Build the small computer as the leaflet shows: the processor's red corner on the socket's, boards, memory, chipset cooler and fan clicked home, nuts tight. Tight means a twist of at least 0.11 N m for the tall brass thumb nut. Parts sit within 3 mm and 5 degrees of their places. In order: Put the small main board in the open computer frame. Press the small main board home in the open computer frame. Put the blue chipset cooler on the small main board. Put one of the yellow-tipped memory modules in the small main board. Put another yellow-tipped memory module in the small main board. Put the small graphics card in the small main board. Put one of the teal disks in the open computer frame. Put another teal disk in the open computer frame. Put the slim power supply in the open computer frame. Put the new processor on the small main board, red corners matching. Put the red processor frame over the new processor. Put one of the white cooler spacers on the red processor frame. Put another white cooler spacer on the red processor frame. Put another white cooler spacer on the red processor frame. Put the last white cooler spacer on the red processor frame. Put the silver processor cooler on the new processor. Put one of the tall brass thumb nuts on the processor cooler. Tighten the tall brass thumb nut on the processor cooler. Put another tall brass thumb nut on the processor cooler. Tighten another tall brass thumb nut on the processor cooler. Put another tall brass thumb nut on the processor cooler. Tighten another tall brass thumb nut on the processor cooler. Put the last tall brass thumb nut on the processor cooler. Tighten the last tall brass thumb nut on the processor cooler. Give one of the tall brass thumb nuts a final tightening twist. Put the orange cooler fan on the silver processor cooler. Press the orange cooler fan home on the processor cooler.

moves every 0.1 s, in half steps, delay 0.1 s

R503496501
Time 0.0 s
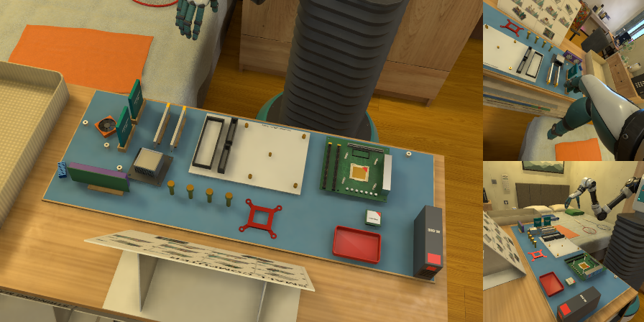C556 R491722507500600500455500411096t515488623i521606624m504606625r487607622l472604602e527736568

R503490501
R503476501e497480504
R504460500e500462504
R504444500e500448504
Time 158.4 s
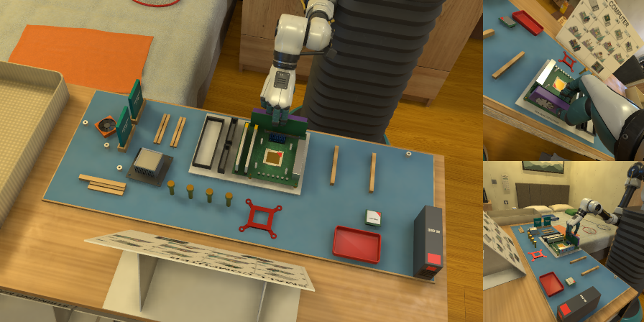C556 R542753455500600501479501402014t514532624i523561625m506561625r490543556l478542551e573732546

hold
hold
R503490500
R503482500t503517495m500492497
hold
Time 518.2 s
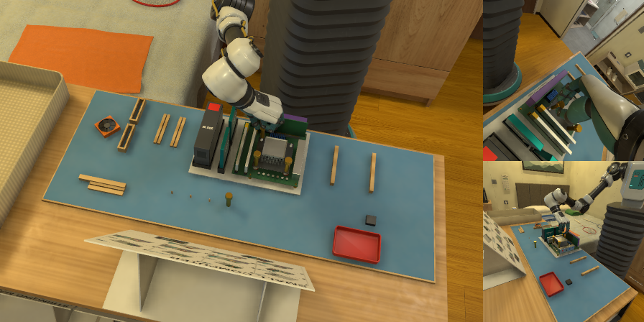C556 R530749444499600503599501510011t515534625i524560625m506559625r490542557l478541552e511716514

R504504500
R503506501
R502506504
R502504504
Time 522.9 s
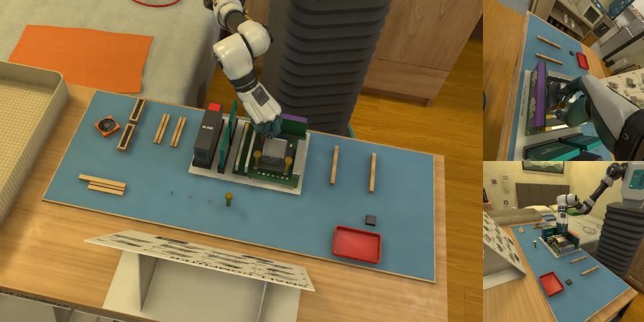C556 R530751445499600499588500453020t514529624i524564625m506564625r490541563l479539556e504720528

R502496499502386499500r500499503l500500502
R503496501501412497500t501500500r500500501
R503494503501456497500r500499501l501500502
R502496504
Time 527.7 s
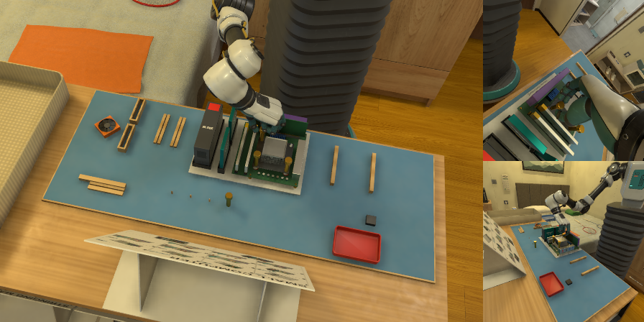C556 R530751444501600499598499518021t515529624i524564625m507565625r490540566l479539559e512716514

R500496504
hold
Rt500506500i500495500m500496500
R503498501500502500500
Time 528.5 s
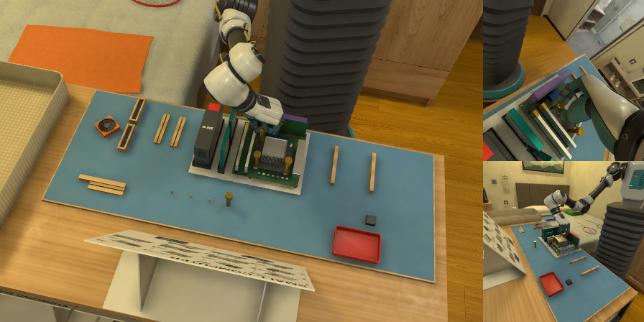C556 R530751444501600500599499517012t515531625i525558626m507559625r490540566l479539559e511716514

R501498502500514500500t500507499i499497499m500499499r500500499
R501498502501546502500t501514497i498494498m499497498r500500497l500500498
R499498503501580502500
R502498504500598500500i499493498m499496498r500500497l501500497
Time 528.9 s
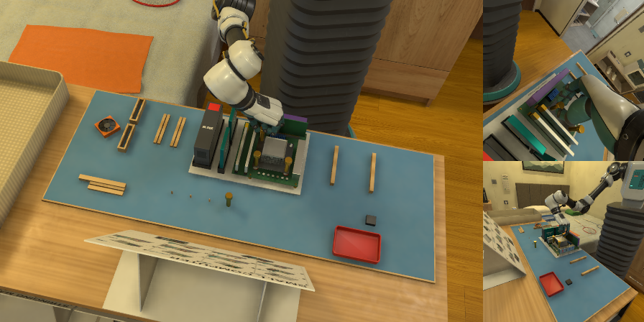C556 R530751444500600500600500495010t514533624i524558626m506558625r490540565l479539558e506718522

R502498504497600499500t503513496i498492497m500495497r500500497
R503498503498600501500t504514496i498491497m500494497r500500497l501500498
R503498503500602500500t504515495r500500497l500500498
R504496500500602500500i498490496m500493497r500500497l500500498
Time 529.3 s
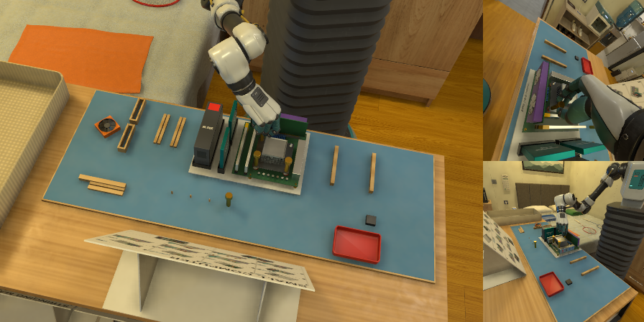C556 R530751445500600500573500432009t513534624i524558626m506559625r490540561l479540555e506724537

R504496500498602501500l500500498
R504496500498602501500r500501497l500501498
R503496501499602503500
R503496501501602502500
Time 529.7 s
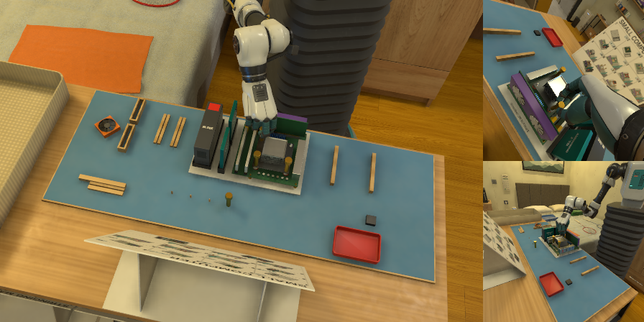C556 R530751445501600500510500401009t513534624i524558625m506558625r490540558l479540553e527732543

R504496500501602502500t505515495i498491497r499501499l500501499
R504496500501602502500
R504496500501592502500
R504496500501558502500r500501499l500501499
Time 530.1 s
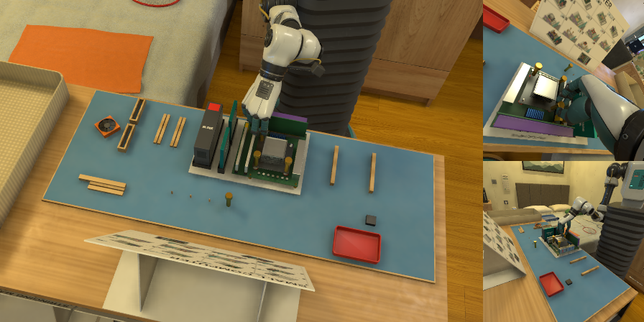C556 R530751445500600500443500418009t514534624i524558626m506558625r490541557l478541552e548732538

hold
hold
R503496501500498500500t504514495m500494497r500501500
R503496501500484500500t502507499i499496499m500497499
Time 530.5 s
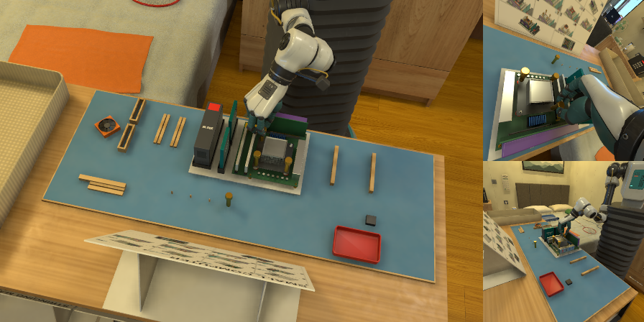C556 R530751445500600500430500429009t514534624i524558626m506558625r490542556l478542551e551732537

R503496501500466500500t500499500i500501500m500501500r500499500
R503498501500434500500t500498500i500502500m500503500r500499500
R503498501500406500500t500496500i500504500m500504500
R501496502500392500500t500496500i500504500m500504500
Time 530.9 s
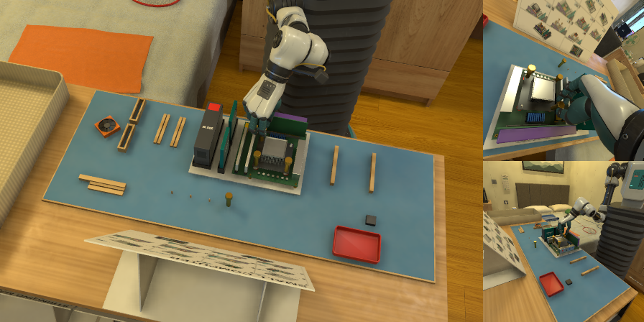C556 R530751445500600500466500406015t514531624i525561626m506561625r490542556l478542551e540733541

R501496502500394500500
R501498502500396500500t500499500i500503500r500499502l500499501
R503498501499396498500r500499506l501498505
R503496501499394498500t501500500i499501499l500499503
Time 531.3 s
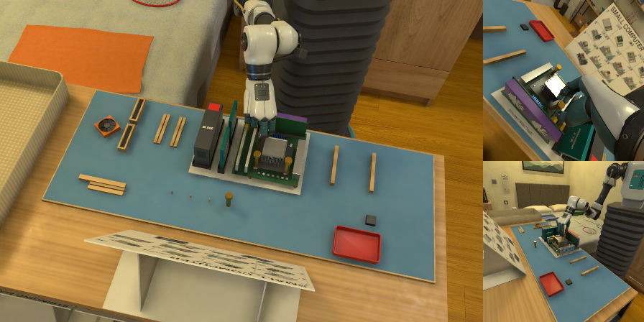C556 R530752445499600500530500405021t514529624i525564626m506564625r490541557l478542552e515729541

R500496500499392498500l501498505
R500496500501388497500r500500502l500499504
R500496500502388499500m500501500r500500502
R502496499500388500500r500500502l500500502
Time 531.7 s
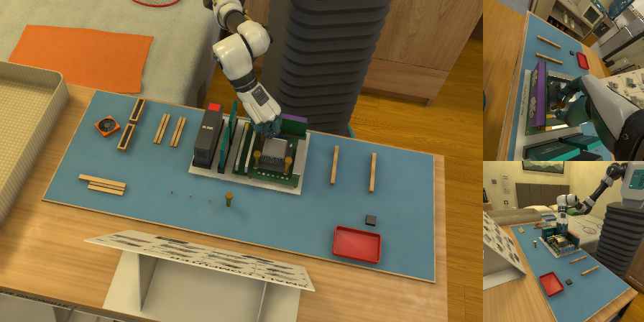C556 R530752445499600500588500453021t515529624i524565625m506564625r490540563l478539558e504720529

R502496499499386498500r500500502
R503494501501414497500r500500502l501500501
R503494501502456499500r500500502
hold
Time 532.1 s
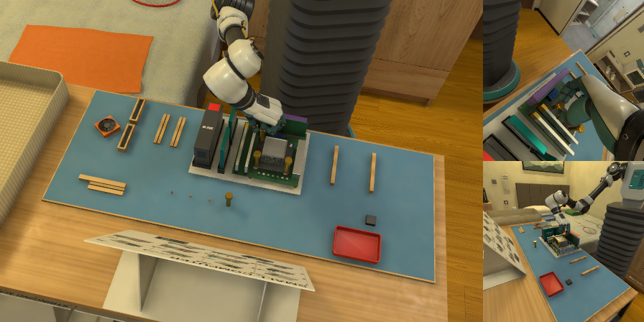C556 R530751444501600499598499518021t515529624i524565625m506565625r490540565l479539559e512716514

hold
hold
Rt500505500i500496500m500495500
R503498501500504500500
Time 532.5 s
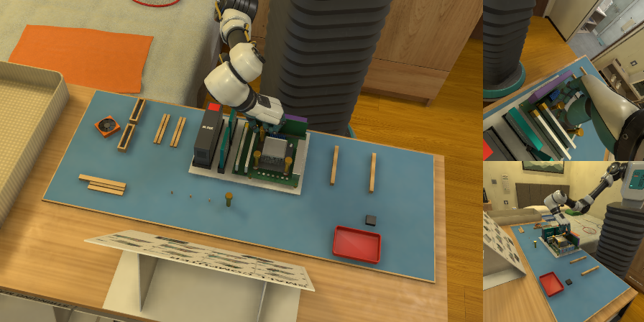C556 R530751445500600499598500520021t515529624i524565625m506565625r490540566l479539559e512716514

R503496501500506500500t500505500m500495500
R501496502500506500500t500499500i500496500m500495500
R503496503500504500500m500495500
R503498503500510500500m500499500
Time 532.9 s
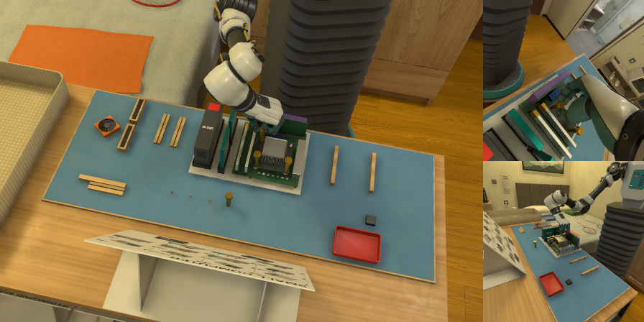C556 R530751444501600499599500516013t515531625i524560625m506559626r490540566l479539559e511716515

R501498502500542500500t500509498i500499499m500498498r500500499
R499498503501578502500t501516496i499498499m500497498r500500497l500500497
R500496504500598500500t502519494i499496498m500494497
R502496504499600498500t503515495i499494498m499492497r500500497
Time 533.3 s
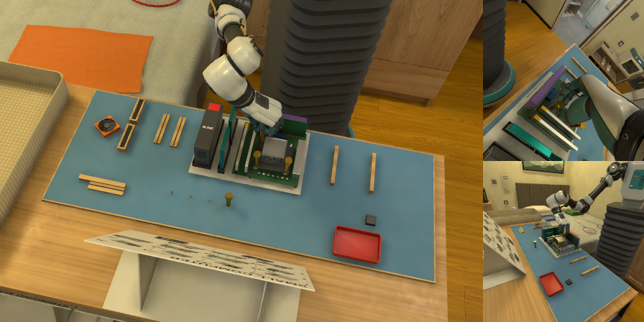C556 R530751444499600500598501479010t514534624i524560625m506559625r490540564l479539558e504719526

R503496503498600501500i499493498m499491496r500500497l501501498
R505496502498600501500l501501498
R507496501498600501500r500500497l501501498
R505496502500600500500m500493497r500500497l500500498
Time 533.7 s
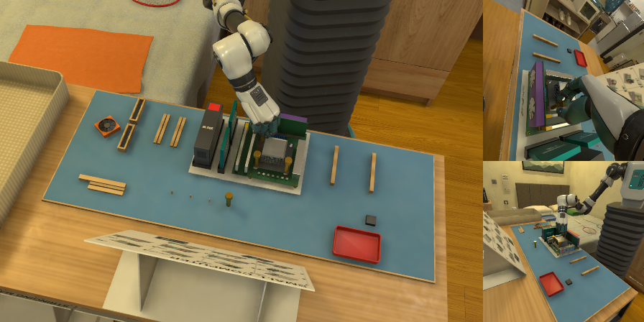C556 R530752445500600500561500421009t514535624i524560625m505557625r490540561l479540555e509726539

R505496502500602500500
R504496500501602502500r500501497l500500498
R504496500501600502500
R504496500501602502500
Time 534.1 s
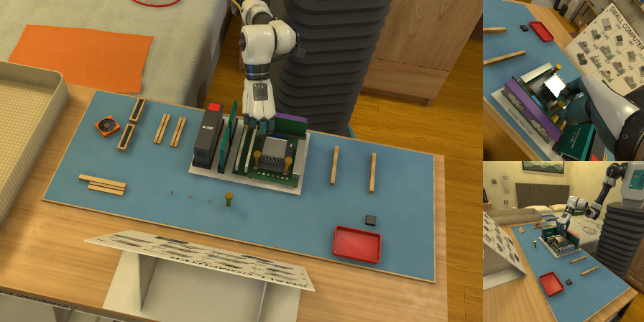C556 R530752445500600500494500400009t514535624i524560625m506557625r490541558l479540553e533733542

R504496500501602502500i498493497r499501499l500501499
R504496498501594502500
R504496498501562502500
Rt504515495m500494497r500502499
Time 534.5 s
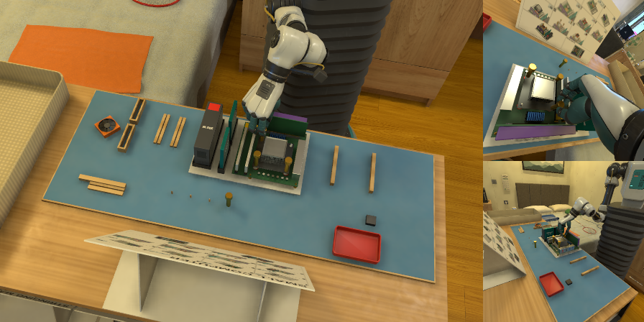C556 R530752445500600500434500425009t514534624i524559625m505557625r490542556l478541551e550732538

hold
R504494498501500502500
hold
hold
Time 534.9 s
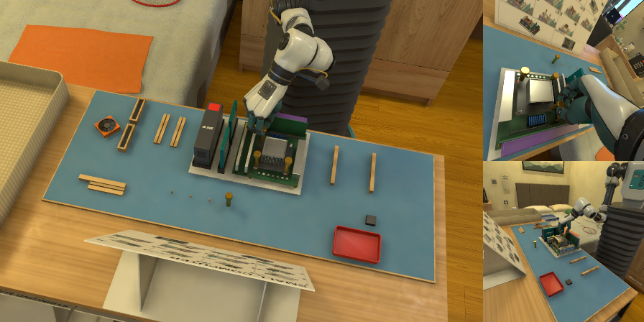C556 R530752445500600500430500429009t515534624i524560625m505557625r490543556l478541551e551732537

hold
R504496498500484500500t502508498i499496499m500497499
R502496499500464500500t500499500i500499500m500499500
R502496499500432500500t500498500i500502500m500502500
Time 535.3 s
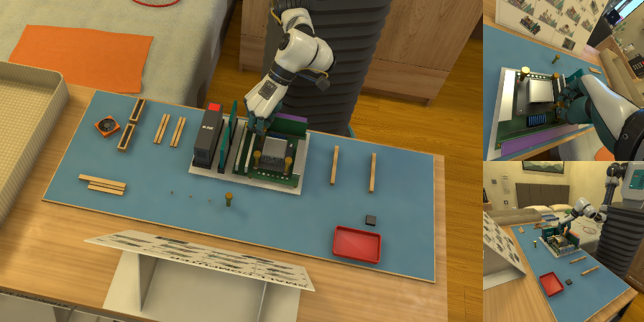C556 R530752445499600500435500424009t515534624i524560625m505557625r490543556l478541551e548732538

R502496499500406500500t500496500i500504500m500505500
R503496501500394500500
R501496502500394500500i500501500
R501498502499396498500m500503500r500498502l500499502
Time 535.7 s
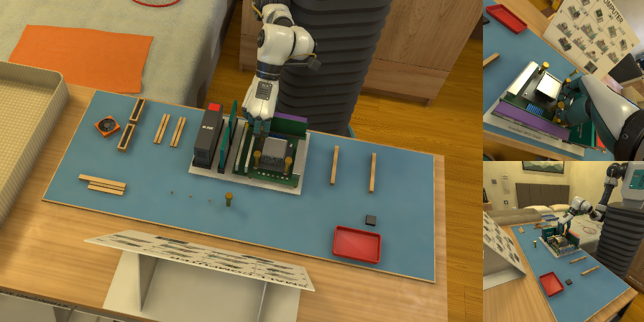C556 R530751444499600500503500400018t515530624i524564625m505562625r490543556l478541551e527732542

R503498501499398498500i500501500r500499504l501497503
R503498503501394497500t500499500m501502500r500498507l500498505
R503496501502390499500
R500496500502386499500m501501500r500500504l500500502
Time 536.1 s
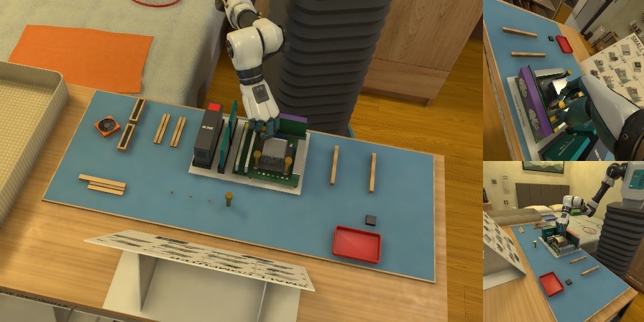C556 R530752445499600500563500422020t515529624i524564625m506564625r490541561l478539555e506724536

R500496500501386497500r500500502l501500502
R502496499501388497500r500500502
R502496499499388498500
R503496501501414497500r500499502l500500502
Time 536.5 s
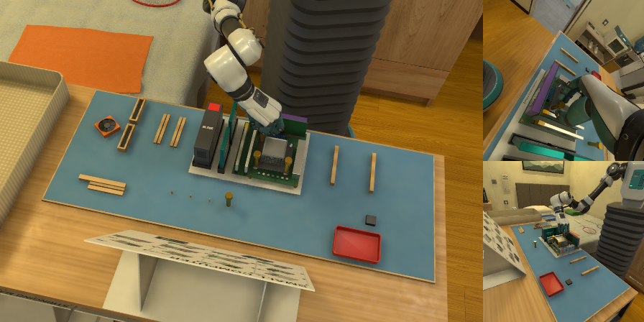C556 R530751444500600499600500490021t515529624i524565625m507565625r490541565l479539558e508717519

R503496501502454499500
R502496504
hold
hold
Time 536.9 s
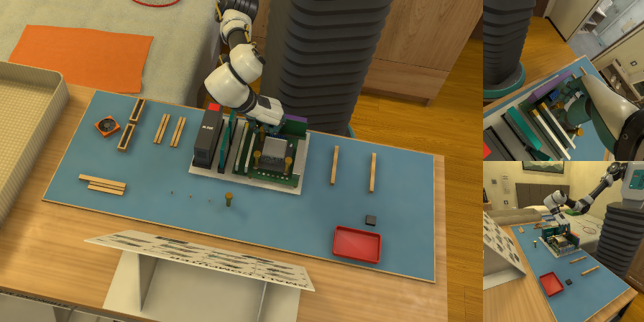C556 R530751444501600499598499520021t515529624i524565625m507565625r490540566l479539560e512716514

R501498502500502500500t500505500i500496500m500496500
R501498502500504500500
R501498502500506500500i500496500m500495500
R501496502500506500500t500499500i500496500m500495500
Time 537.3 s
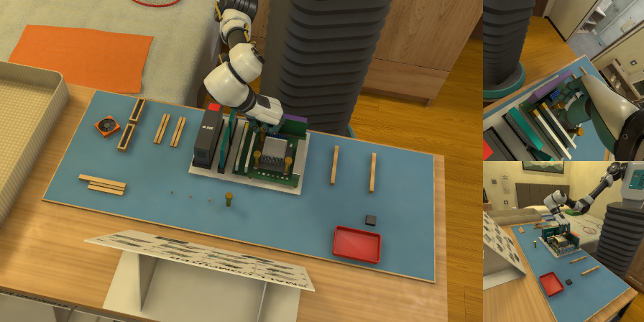C556 R530751444501600500598499518014t515532624i524561625m507561625r490540566l479539560e511716514

R502496504500504500500i500496500m500498500
R502496504500510500500t501506499i499499500m500499499r500500499
R499498503501542502500t501512496i499497498m499496497r500500497l501500498
R499498503501578502500t502517495i499494498m499493497
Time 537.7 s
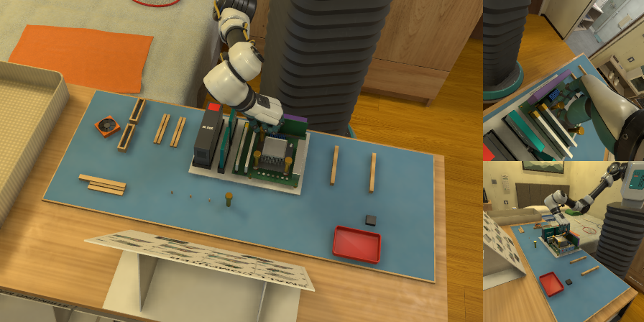C556 R530751444501600500599499511012t515533624i524560626m507560625r490540566l479539560e509717517

R502496504498598501500t501514495i499493497r500500497l501500497
R502496504497600499500t501512496i498492497m500493497r500500497l501500497
R503496503498600501500r500500497
R503496501500600500500t502512496r500500497l500500498
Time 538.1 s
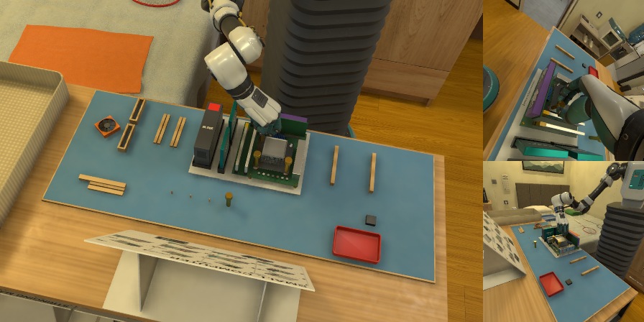C556 R530752445500600500585500447010t514535623i524560625m506560625r490540562l479539556e503722534

R503496501500602500500m500492497r500500497l500500498
R503496501498600501500
R503496501499602503500r500501498l500501498
R503496501501600502500
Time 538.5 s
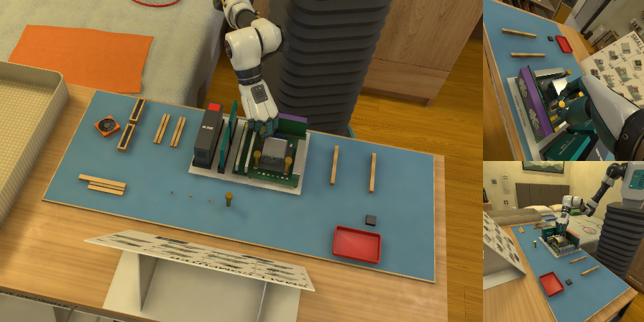C556 R530752445501600500529500404010t515535624i523560625m507559625r491540559l479539554e519731543

R502496499501600502500
R502496499501602502500m499493497r499501499l500501499
R503496501502600504500
R503496501502596504500
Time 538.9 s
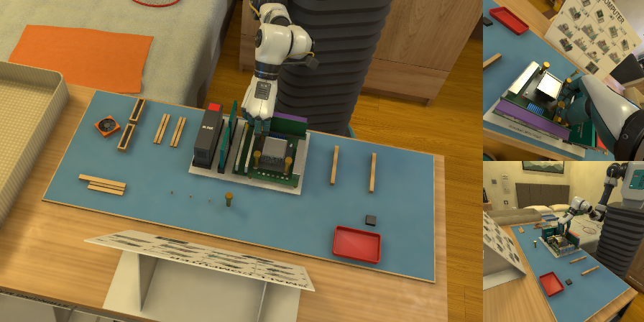C556 R530752445501600500460500408010t515534624i523560625m506559625r490541557l479541552e544733540

R501496502501562502500i499493498m500494497r500501499l500501499
hold
R501494502501504502500
hold
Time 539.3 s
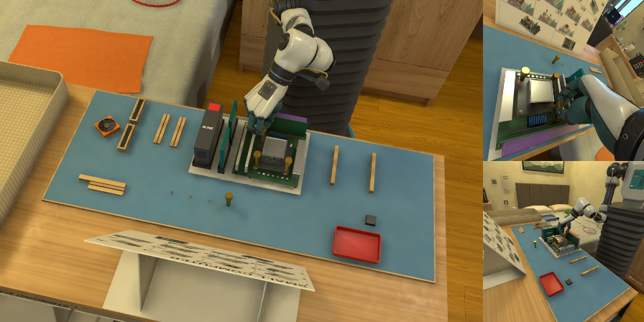C556 R530752445500600500430500429010t515534624i524559625m506559625r490542556l478542551e550732537

hold
hold
R501496502500484500500t500507498i499497499m500497499
R501496502500464500500t501500500i500500501m500499500
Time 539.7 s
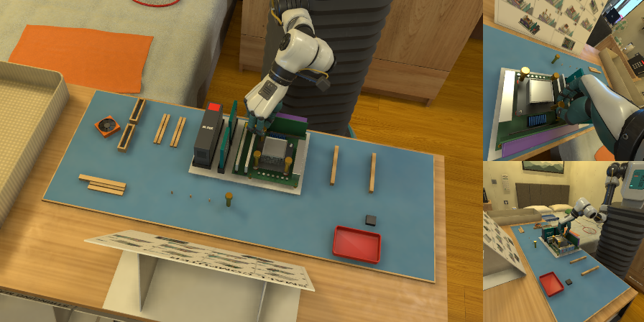C556 R530752445499600501430500428010t515534624i524559625m506559625r490542556l478542551e550732537

R499496503500432500500t500498500i500502500m500502500
R499498503500404500500t499497500i500503500m500504500
R501498502499394498500
R503496501499394498500
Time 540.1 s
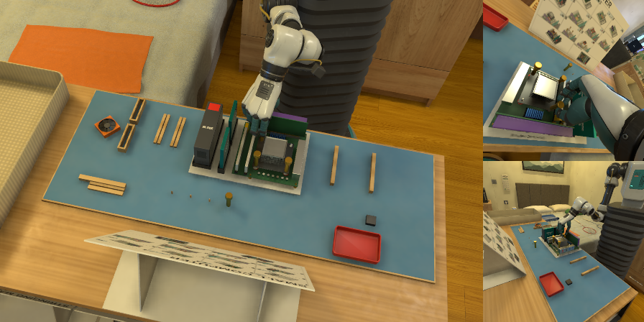C556 R530752445499600500475500403016t515531624i524562625m506562625r490542556l478542551e534733542

R503496501499394498500t500499500i500501500m500502500r500499502l500499501
R504496500499394498500t500499500i500501500r500499504l501498503
R505498502499394498500l501497503
R503496501499390498500t500499500m500501500l501499505
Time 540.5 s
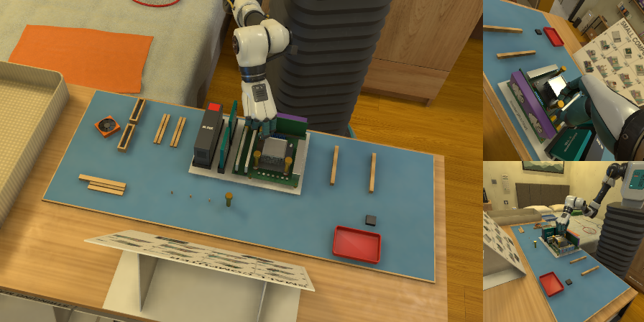C556 R530752445499600500547500412019t515530624i524564625m506564625r490541559l478540553e509726539

R503496501501388497500i500501500r500500502
R502496499501388497500r500500502
R504496498501386497500r500500502l500500502
R503496501501384497500r500500502l500500502
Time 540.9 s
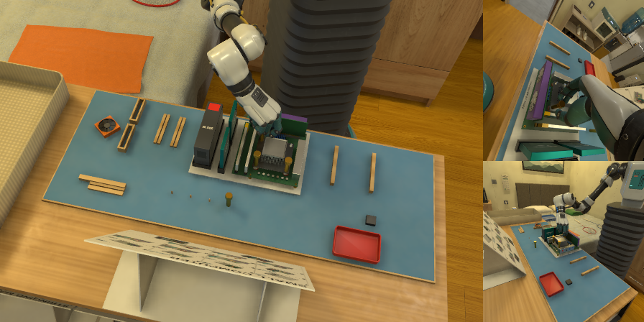C556 R529752445499600499595501470020t515529624i524565625m506565625r490541562l479539557e505719524

R505494502501410497500r500500502
R505494502501456497500r500500502l500500501
R503496503500488500500r500500502l500500501
hold
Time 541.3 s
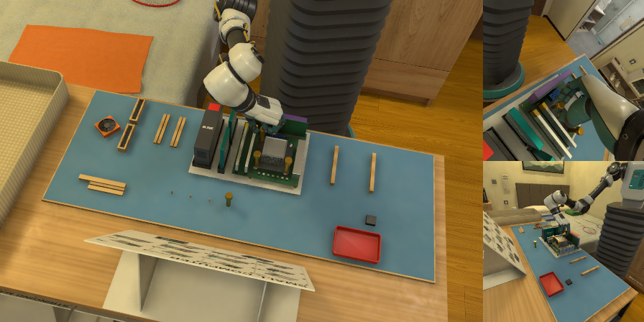C556 R530752444501600500598499520020t515529624i524565625m506565625r490541564l478539559e511716514

R502496504r500499501
Rt500504500i500495500m500496500
R503496501500502500500
R503496501500504500500i500495500m500496500
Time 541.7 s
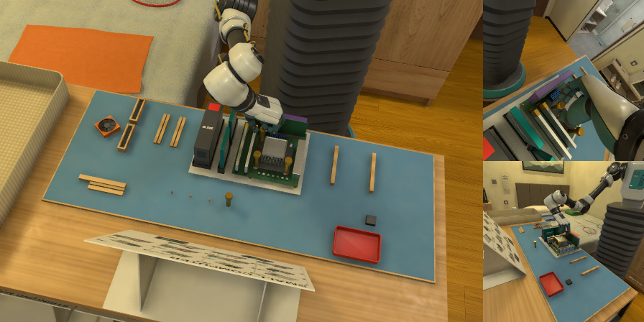C556 R530751445501600499598500520017t515531624i524562626m506563625r490540566l478539560e512716514

R501498502500506500500t500503500i500495500m500495500
R501498502500506500500t500499500i500494500m500498500
Rt501504499i499498499m500499499
R501498502501514502500t501510497i499496498m500497498r500501498l501500498
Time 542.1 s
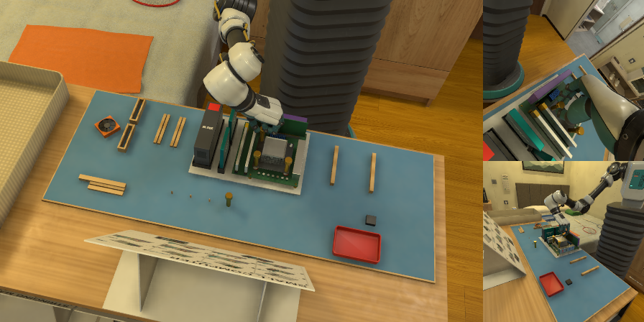C556 R530751444501600499599499516013t515532624i524558626m506560626r490540566l478539560e511716515

R501498502501546502500t502516495i498494497m499494497r500500497
R501496502500580500500t502512497i499494498r500500497l501500497
R502496504500596500500t501511497r500500497
R502496504498600501500t502512496i498492497r500500497l501500498
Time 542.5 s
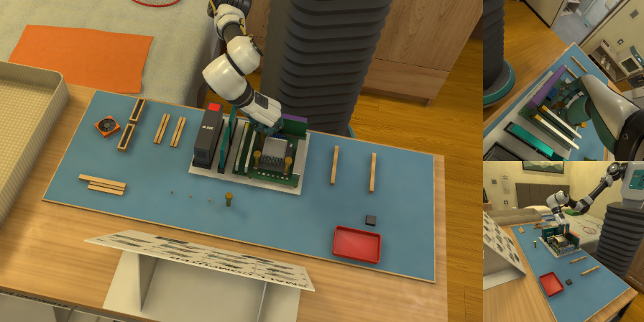C556 R530752444500600500597500478010t515535624i524559626m506560625r490540563l479539557e504719526

R503496503498600501500r500500497l500500498
R503496501498600501500t502512496r500500497l500500498
R503496501498600501500l500500498
R503496501498602501500r500501497l500501498
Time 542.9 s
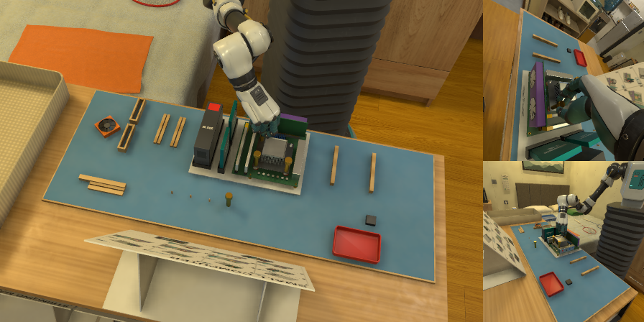C556 R530752445500600500560500420009t515535624i524560626m505559625r490540559l479539554e509726540

R503496501500602500500
R502496499500602500500
R502496499501602502500i498491497r499501499l500501498
R502496499502600504500
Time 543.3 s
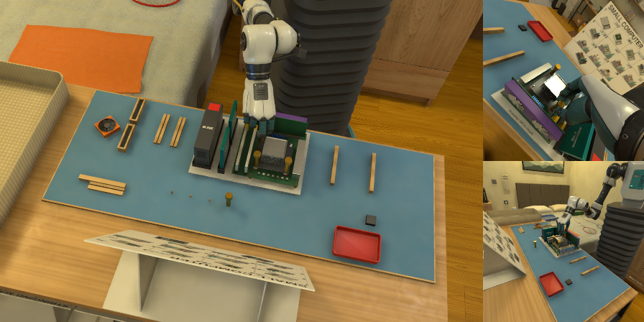C556 R530752445501600499492500400009t515535624i524560626m505559624r490541557l479540552e533733543

R502496499502600504500
R500496500501590502500t500512496r500502499
R500496500501558502500
hold
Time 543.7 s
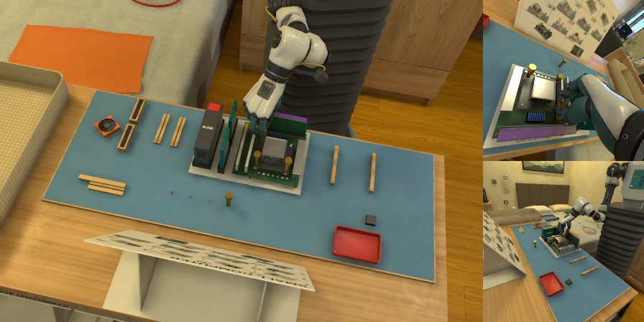C556 R530752445500600500433500426009t515534624i523559625m505559624r490542556l478541551e550732537

R499494503501504502500
hold
R501496502500500500500
hold
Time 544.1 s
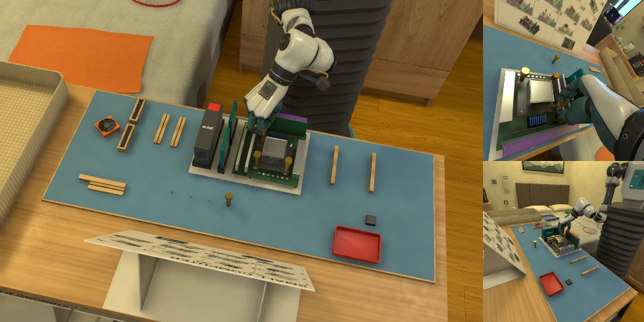C556 R530752445500600500429500429009t514534624i523559625m505559624r490543556l478541551e551732537

hold
hold
hold
R503496501500500500500
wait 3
R501496502501484502500t501508497i499495498m501498499
R499496503501462502500t500502500i500499500m500499500
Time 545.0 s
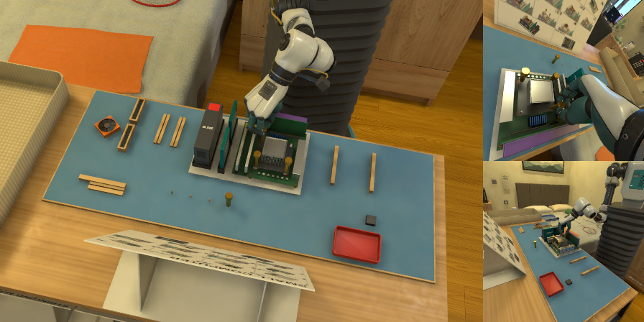C556 R531752445500600500430500429010t514534624i523559625m505559624r490543556l478541551e550732537

R499496503500430500500t500498500i500502500m500502500
R499496503500404500500t499497500i500503500m499504500
R501496502498394501500t499497500i500503500m500504500
R501496502499394498500m500502500
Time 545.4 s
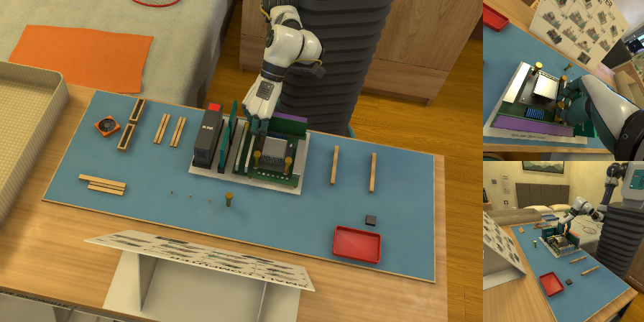C556 R530752445499600501475500403015t514531624i524562626m505562624r490543556l478541551e534733542

R503498501499396498500t500499500i500502500m500501500r500499501l500499501
R503498501499396498500t501499500m501501500r500499502l501498503
R505498502501394497500r500498506l501498505
R503496501501392497500i500501500m501501501r500499504
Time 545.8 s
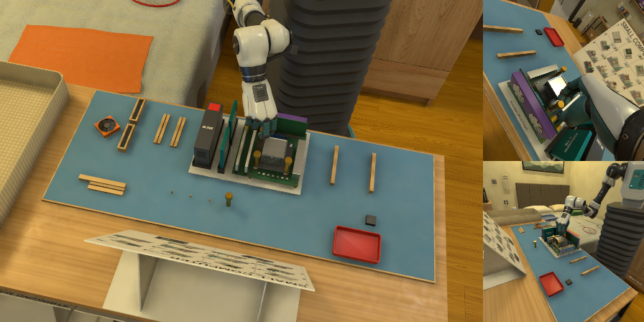C556 R530752445499600500547500412019t514530624i524564626m506563625r490542557l479540553e509726539

R503496501501388497500m500501501r500497504
R502496499499386498500r500498503l500501503
R502494499499386498500t500499500r500499503
R503494501501384497500l500500503
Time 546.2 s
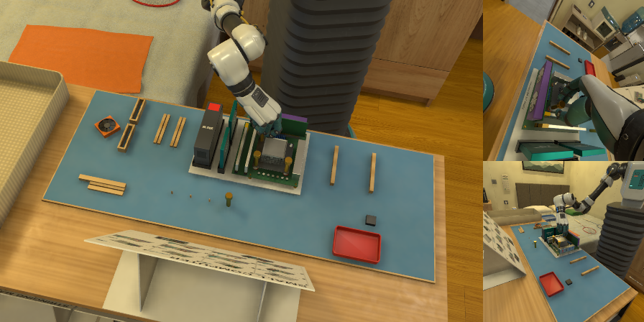C556 R530752445499600499596501471020t515530624i524565626m506564626r490539563l479540557e505719524

R505494502501412497500r500500502
R505494502501456497500r500501502
R502496504
hold
